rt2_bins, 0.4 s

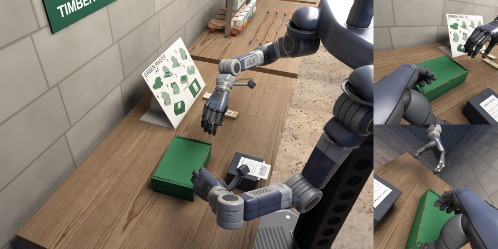R 391 -96 1021, 13 23 -97, 45 85 26, 75, tips 15 2 124, 21 92 126, 4 92 126, -13 93 122, -28 92 108. L 430 161 1013, -39 -59 -71, -75 64 -13, 86, tips 15 3 124, 21 -98 125, 4 -97 125, -13 -98 121, -28 -99 105. Base. Camera 564 800 1767, -5 -78 -63, -100 7 -1

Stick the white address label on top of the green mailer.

0 170 110 121 118 133 112 129 128 140 128 128 116 128 128 115 128 128 115 128 128 117 129 72 111 125 130 75 132 109 128 115 128 128 142 128 128 142 128 128 142 128 128 139 131 128 128 128
